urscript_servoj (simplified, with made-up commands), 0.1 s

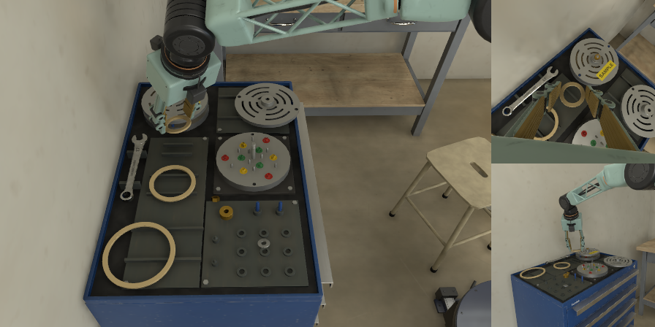R joints 9 61 45 -22 59 53, 1148 -276 105, 22 -35 -91, -80 -60 4, 66. Torso joints 163. Camera 991 469 763, -1 -67 -74, -100 1 0
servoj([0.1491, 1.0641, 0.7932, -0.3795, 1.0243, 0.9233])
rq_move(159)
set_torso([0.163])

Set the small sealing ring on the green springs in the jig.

servoj([0.1445, 0.9692, 0.9984, -0.4186, 0.8921, 0.9674])
rq_move(170)
